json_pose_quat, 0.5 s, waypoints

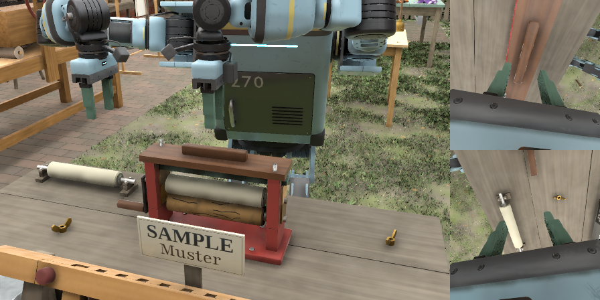R 408 -345 260, 0 0 -100, 99 -12 0, 62. L 486 -59 282, 0 1 -100, -100 9 0, 46. Base. Camera 1323 137 581, -90 -19 -39, -20 98 -1
{"right": {"position": [0.408, -0.345, 0.260], "rotation": [0.001, 0.749, 0.663, 0.001], "gripper": 0.062}, "left": {"position": [0.486, -0.059, 0.282], "rotation": [0.001, -0.675, 0.738, 0.003], "gripper": 0.046}, "base": [0.000, 0.000, 0.000]}

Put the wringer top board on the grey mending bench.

{"right": {"position": [0.409, -0.344, 0.260], "rotation": [0.001, 0.749, 0.662, 0.001]}, "left": {"position": [0.488, -0.062, 0.273], "rotation": [0.001, -0.661, 0.750, 0.001]}}
